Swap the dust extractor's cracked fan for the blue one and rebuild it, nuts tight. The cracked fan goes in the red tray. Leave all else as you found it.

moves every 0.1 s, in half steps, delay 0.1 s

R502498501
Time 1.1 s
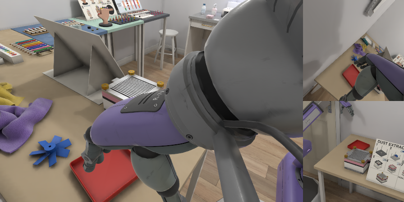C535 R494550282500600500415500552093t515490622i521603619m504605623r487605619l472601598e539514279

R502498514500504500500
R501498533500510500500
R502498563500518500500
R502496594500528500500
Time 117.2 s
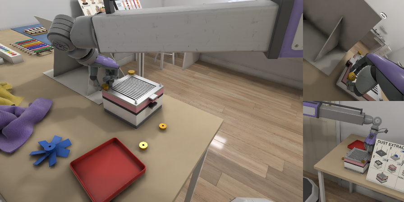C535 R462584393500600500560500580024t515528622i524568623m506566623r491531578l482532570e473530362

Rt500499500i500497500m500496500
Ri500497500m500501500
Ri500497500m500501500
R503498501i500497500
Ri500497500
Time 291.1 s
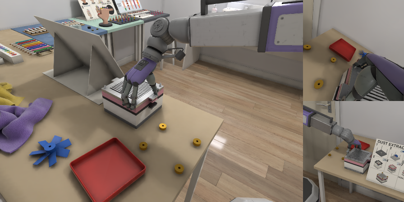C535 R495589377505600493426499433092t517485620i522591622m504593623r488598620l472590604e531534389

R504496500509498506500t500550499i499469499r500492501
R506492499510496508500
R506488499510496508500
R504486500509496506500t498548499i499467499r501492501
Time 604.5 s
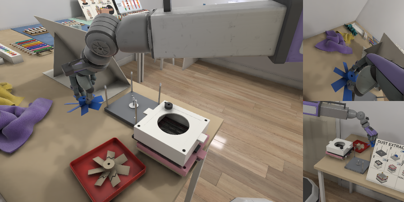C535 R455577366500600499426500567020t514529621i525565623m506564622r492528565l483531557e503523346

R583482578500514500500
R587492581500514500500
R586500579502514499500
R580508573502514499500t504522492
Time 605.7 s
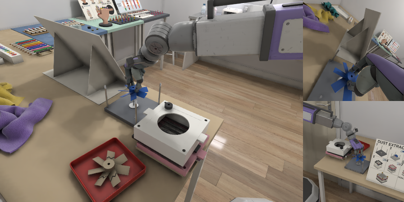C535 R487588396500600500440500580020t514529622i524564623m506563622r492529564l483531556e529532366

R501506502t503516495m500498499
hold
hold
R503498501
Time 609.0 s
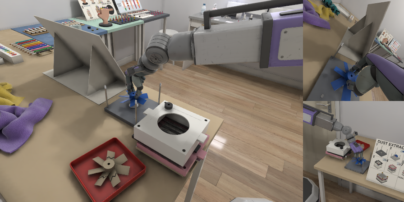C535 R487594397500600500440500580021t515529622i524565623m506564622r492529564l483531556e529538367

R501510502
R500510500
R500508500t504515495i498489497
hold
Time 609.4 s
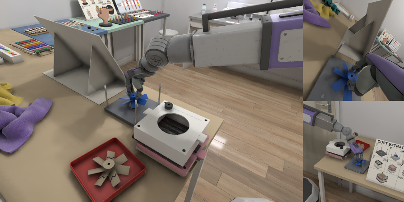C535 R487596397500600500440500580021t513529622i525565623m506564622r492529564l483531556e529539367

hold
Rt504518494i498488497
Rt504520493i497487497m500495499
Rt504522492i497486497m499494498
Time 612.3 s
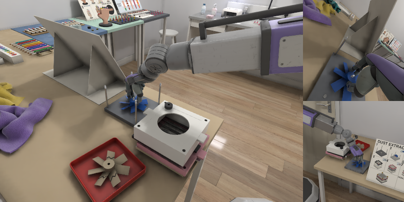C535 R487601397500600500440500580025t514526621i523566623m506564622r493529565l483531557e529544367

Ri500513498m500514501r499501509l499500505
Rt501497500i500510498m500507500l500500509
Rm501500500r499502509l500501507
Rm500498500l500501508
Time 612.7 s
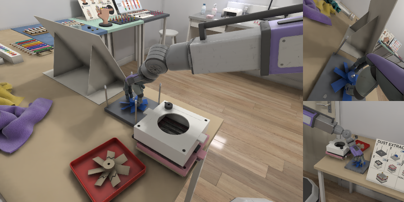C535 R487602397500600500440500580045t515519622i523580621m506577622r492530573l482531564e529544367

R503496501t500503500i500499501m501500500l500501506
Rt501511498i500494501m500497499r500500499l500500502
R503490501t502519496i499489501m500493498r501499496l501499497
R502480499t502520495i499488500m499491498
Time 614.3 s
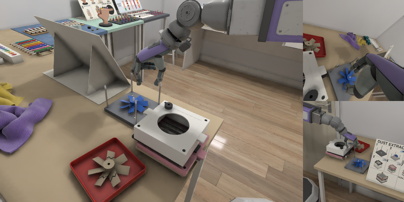C535 R501574383501600501400500501041t515520622i524575623m506575623r491531579l482532571e549520372

R556492449496396500500
R554494450496400500500
R547498457497414499500
R535504469498436497500
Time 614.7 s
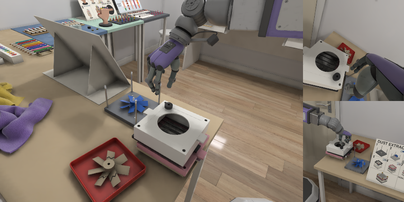C535 R512572373499600501426500433041t515520622i524575623m506575623r491531579l482532571e552519379

R522510482498460497500
R511512491496482498500
R503510498
R503504501499500498500
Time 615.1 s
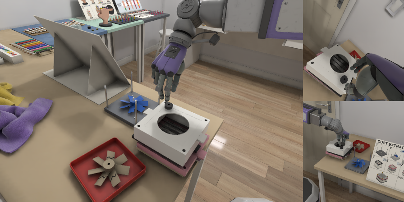C535 R516574369500600500445500417041t515520622i524575623m506575623r491531579l482532571e549520380

hold
hold
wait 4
R502510499
R503522498
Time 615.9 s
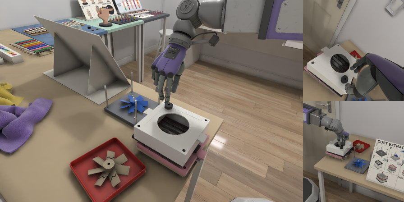C535 R516575369500600500445500417041t515520622i524575623m506575623r491531579l482532571e549521380

R505536497
R503542498
R502534499
R502520499
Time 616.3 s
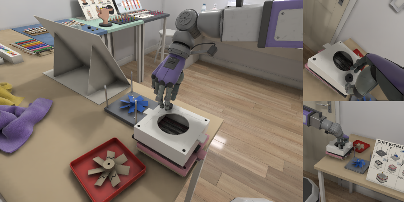C535 R516583368500600500445500417041t515520622i524575623m506575623r491531579l482532571e549528380

R503508501
hold
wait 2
Rt500504500i500495500m500497501
Rt500506500i500493500m500496501
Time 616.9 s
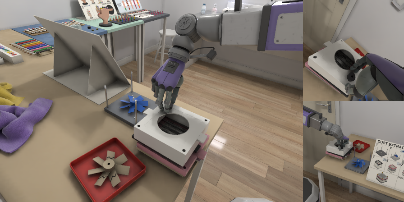C535 R516585368500600500445500417041t515520622i524575623m506575623r491531579l482532571e549529380

Ri500493500m500495500
Rt500500499i500493500m500494500
Ri500493499m500494499
Ri500493499m500494500
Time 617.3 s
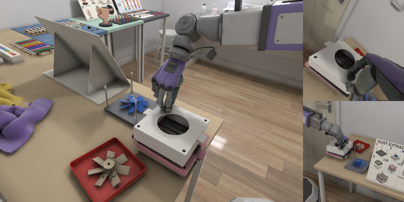C535 R517585368500600500445500417029t515523622i524566623m506569623r491531579l482532571e549529380

Rt500499500i500494499m500494500
Ri500497500m500495500
Rm500494500
Ri500498500m500500499
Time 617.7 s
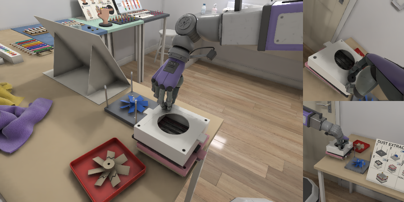C535 R516585368500600500445500417025t515522622i524560622m506563623r491531579l482532571e549529380

Ri500496499
Ri500495499m500502500
Ri500495499
Ri500496499
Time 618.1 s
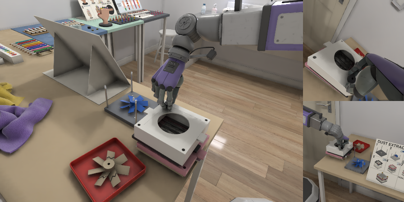C535 R516585368500600500445500417023t515522622i524557622m506563623r491531579l482532571e549529380

Rt500506499i499498499m500498499l500501500
Rt501515497i498496498m499493497r500499496l501500498
Rt502522494i498493497m499490496l501499496
Rt501515497i498493498m499493498r500499496l502499496
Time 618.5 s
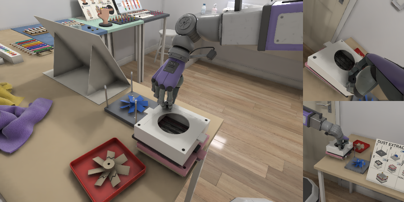C535 R517585368500600500445500417018t515525621i524554621m506561622r491531578l482532570e549529380

R500496500t501513497i498492498r500499496l502499496
R500490500m500492497r500499496l502500496
R499484503500498500500t501513496r500499496l501499496
R497480507500494500500t501514496i499494498r500499496l501499496
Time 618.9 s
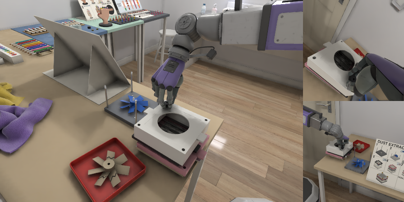C535 R516584368500600500445500417015t515526622i523553621m506561623r492530574l484531564e549528380

R483474518500484500500t501515495r500499496l500499496
R465466535500468500500t501514495i499495498m500493497r500499496
R445468555500450500500t501514496r500499496
R428476570500436500500t501516495m500492497r500499496l500501499
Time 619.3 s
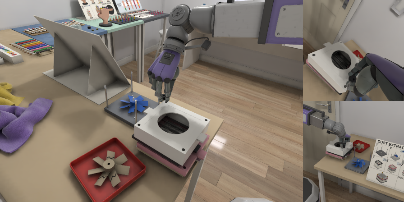C535 R511578374500600500460500408015t515526622i523552620m506560623r492529569l484530559e536523389

R419488578500428500500t501518494i499493497m499491496r500500496
R417494579500426500500t501520493m499490495l500501499
R426510571500434500500r500500497
R443528556500450500500t502522493i498492497m499487495r500500497
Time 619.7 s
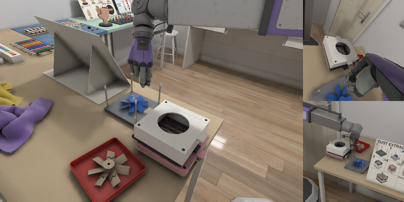C535 R496575388500600500505500400014t514527621i524551620m506561623r492528566l483531557e512522402

R465544535500468500500t502519494
R484554517502484499500t501517495m499482493r500501498
R498548504503494501500t500516495m500479491
R503532501
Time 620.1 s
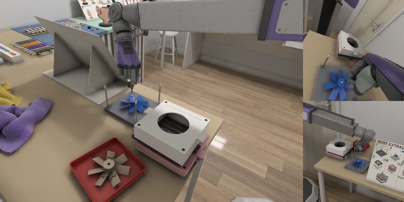C535 R487584396501600499531499405006t516533620i522545618m505562624r492528564l483531557e496530408

R503514501t498519494i499498499m499479491
R502502499t501520493i499496498m497487495
Ri499496498m499498500
R502498499t503516493m499497500
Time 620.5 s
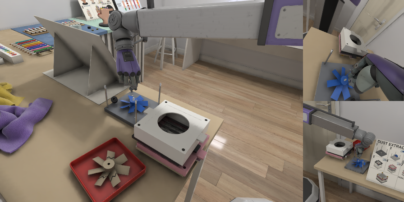C535 R487589396500600500532500405000t515538620i523546618m507546618r492529564l483531557e496534408

Rt502516493m499496499
Rm499495498
hold
R501498502500508500500t501512495i498498499m500499499r499500501l500500502
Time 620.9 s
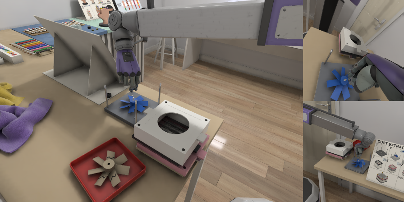C535 R487589396500600500532500405000t516540620i524547619m506547620r492529564l483531557e496534408

R499498503501520502500t500500499i500508502m501510502r499500503l500500506
R498500504501540502500t499488502i501518504m501520503r499501510l500501511
R496502505502558503500t499485502i502518503r500501507l500501507
R493502507502570503500t500487502i500514502m499514501r500501504
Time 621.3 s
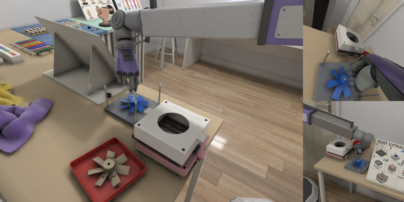C535 R486589397500600501517501401002t515539620i524555621m507556622r492529569l483531561e499534409

R491502508502576503500m499506500r500501503l500501502
R491502508503580505500l500501503
R493502507503580505500r500501503
R493502507503580505500r500501503l500501502
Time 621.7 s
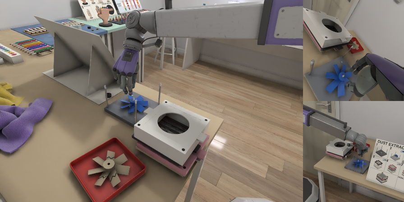C535 R484590399499600504463503407028t515526622i524569623m506569623r492530575l482532566e511534410

R491502508503580505500l500500502
R490502506503580505500l500500503
R490502506503580505500
R491502508503580505500
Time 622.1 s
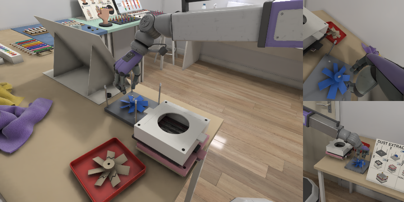C535 R481591400500600505418503443028t515526622i524569623m506569623r492531578l482532569e522535402

R491502508505578504500
R485504507508568505500
R479506508510552505500
R469508510516524504500
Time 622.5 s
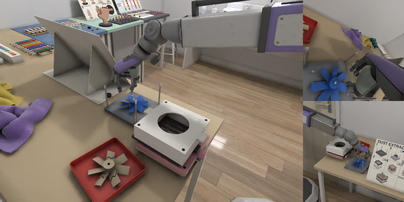C535 R479592402501600508400502495028t515526622i524569623m506569623r492532579l482532570e526536390

R459510513520496502500
R456512513520478502500
R461516510516472500500
R469518507509474499500
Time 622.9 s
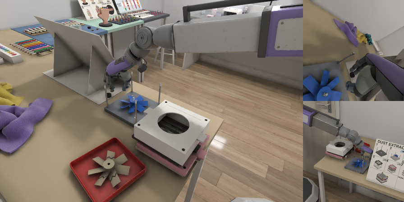C535 R470595405500598519400500499028t515526622i524569623m506569623r492532579l482532570e519539387

R474520504503476498500
R480518503498480497500
R484518500496482498500
R487514501496486498500
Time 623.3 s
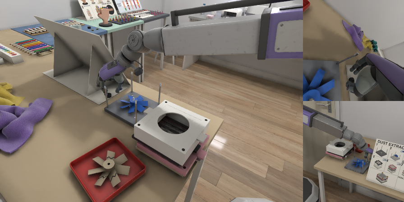C535 R464599406498597522402503480028t515526622i524569623m506569623r492532579l482532570e512543393

R491510501498490497500
R497504502499494498500
hold
hold
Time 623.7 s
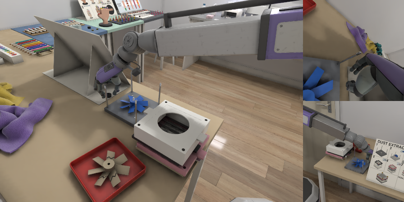C535 R462602406498598521404504473028t515526622i524569623m506569623r492532579l482532570e509544394

hold
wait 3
R508490498498508501500t500497500i500503500m500503500
R516482495497518502500t500495500i500505500m500505500
R528470492496530505500t500496500
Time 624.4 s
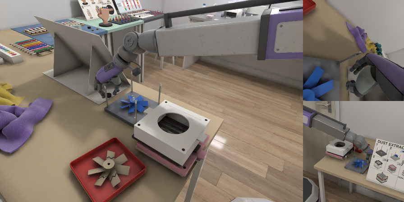C535 R462601406498598521403503475029t515525622i524570623m506570623r492532579l482532570e510544394

R536464490496542505500
R538466489499552503500
R536474490503560501500
R531482493504566500500
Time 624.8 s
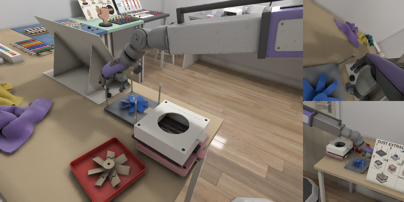C535 R469595405501598518400501504037t515521622i524574623m506574623r492532579l482532570e517539386

R521488496504568500500
R509494499503572501500
R499498498499572503500
R495500499497572507500
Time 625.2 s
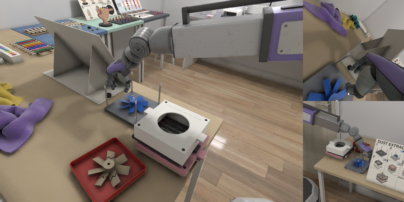C535 R474593403510598517414500551038t515521622i524574623m506574623r492532579l482532570e517537374

R496502500497572507500
R493504504494568506500
R487506510495560508500
R478512521495546510500
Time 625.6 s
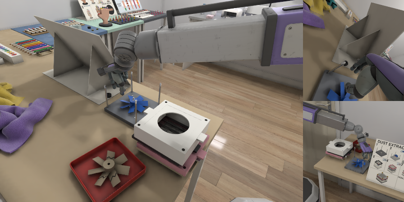C535 R472594403511599507451499587038t515521622i524574623m506574623r492532579l482532570e507538369

R472516531496536512500
R470518535496530512500
R469518533497526511500
R471518525498524508500
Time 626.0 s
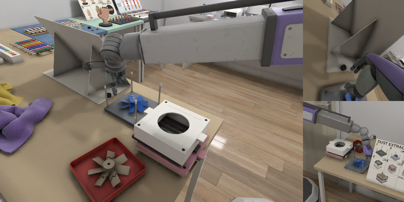C535 R466597409504600501478500598038t515521622i524574623m506574623r492532579l482532570e497541373

R473518517499526505500
R476518507501526502500
R478518502502524499500
R482514502500518500500
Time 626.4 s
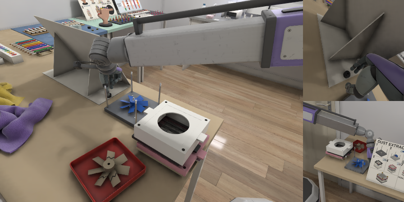C535 R460602412500600500497500600038t515521622i524574623m506574623r492532579l482532570e487545376

R489508502500514500500
R497502502
R500500500
hold
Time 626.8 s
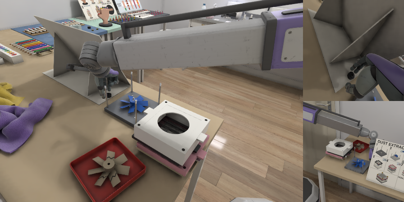C535 R457604413500600500508500600038t515521622i524574623m506574623r492532579l482532570e481548376

hold
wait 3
R505498504
R506502510
R508506514
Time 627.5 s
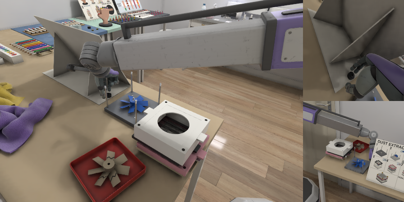C535 R457604413500600500508500600038t515521622i524574623m506574623r492532579l482532570e481548376

R509508515
R507510512
R505514509
R505512504
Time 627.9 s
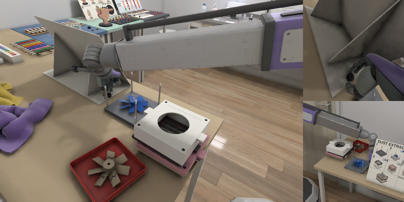C535 R458607416500600500507500600038t515521622i524574623m506574623r492532579l482532570e482550379

R504506502
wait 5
Rt500504500i500498500m500497500
Rt500505500i500496500m500495500
hold
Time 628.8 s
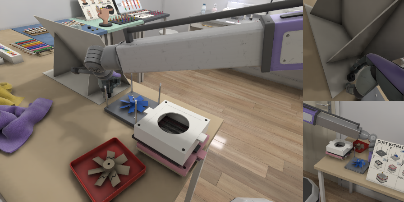C535 R459609416500600500508500600037t515521622i524574623m506573623r492532579l482532570e483552379

Rt500505500i500496500m500495500
Rt500504500i500497500m500495500
Rt500504500i500496500
Rt500505500i500496500m500495500
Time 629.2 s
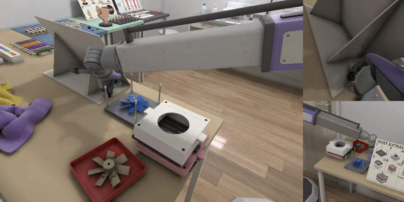C535 R459609416500600500508500600027t515526622i524569623m506567623r492532579l482532570e483552379

Rt500505500i500496500m500495500
Rt500505500i500496500m500495500
Rt500500499i500496500m500501500
Ri500496499
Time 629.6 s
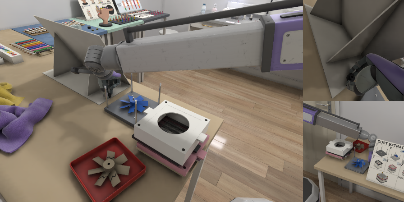C535 R459608416500600500508500600021t515528623i524564623m506563623r492532579l482532570e483551379

Ri500496499
Rt500504499i500501500m500497499r500500499
Rt501510498i499499500m500495499r500499497l500500499
Rt501515496i499496499m500493497r500499496l501499496
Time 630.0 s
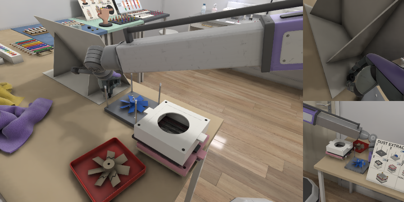C535 R459609416500600500508500600021t515527622i524561622m506564623r492532579l482532570e483552379

Rt501515496i499493499m500493498r500499496
Rt501513496m500492497r500499496l502499496
Rr500499496l502500496
Rr500499496l501500496
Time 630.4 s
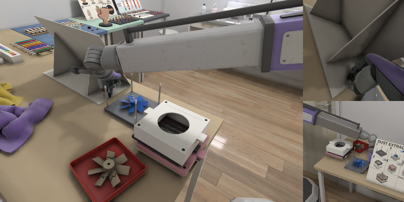C535 R459609416500600500508500600018t516529622i524561623m507563623r492530574l483531566e483552379

Rr500499496l501499496
Rr500499496l500499496
R503498501r500499496l500500496
R503496501r500499496
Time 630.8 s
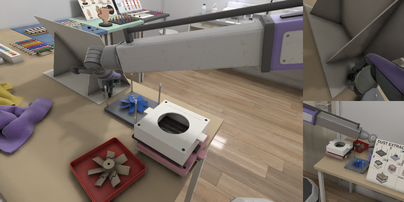C535 R459609416500600500508500600018t516529622i524561623m507563623r492529569l483530560e483552379

R502494499r500499496l500500498
R501490497
R497488495i499495499r500500497
R495486491
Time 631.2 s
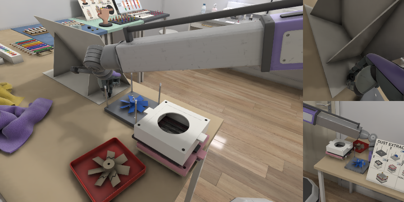C535 R458608416500600500508500600018t516529622i524561623m507563623r492528566l483530557e483551379

R495488491
R498492492
R499494494
hold
